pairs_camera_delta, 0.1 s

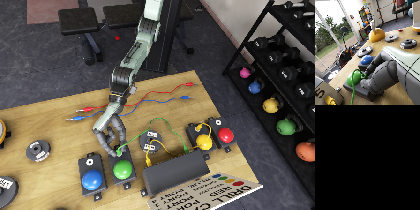R -140 155 612, 36 93 11, -86 38 -35, 3, tips 21 40 149, 22 70 150, 8 54 76, -13 52 67. Base. Camera 679, 12 -51 -85

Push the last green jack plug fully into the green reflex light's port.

position x=-5 y=-10 z=+3 rotation rx=+0.7 ry=-0.8 rz=-0.6 grip=+1 thumb thumb_x=+1 thumb_y=-1 thumb_z=+0 index index_x=+0 index_y=+0 index_z=-1 middle middle_x=+0 middle_y=+0 middle_z=+0 ring ring_x=+0 ring_y=+0 ring_z=+0 | base forward=+0 left=+0 turn_left=+0.0
